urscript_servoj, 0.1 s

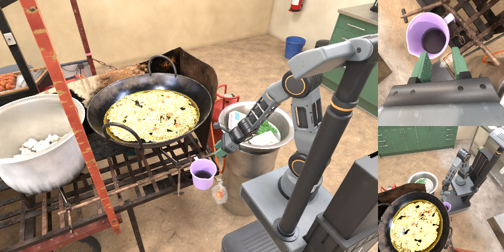R joints -19 15 143 104 28 40, 373 196 203, 27 57 -77, 88 -48 -4, 41. Torso joints 441. Camera -340 658 1064, 70 -31 -64, -41 -91 -1
servoj([-0.3263, 0.2553, 2.4933, 1.8093, 0.4883, 0.6979])
rq_move(144)
set_torso([0.441])

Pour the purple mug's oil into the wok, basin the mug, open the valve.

servoj([-0.3539, 0.3175, 2.4997, 2.1552, 0.4646, 0.6655])
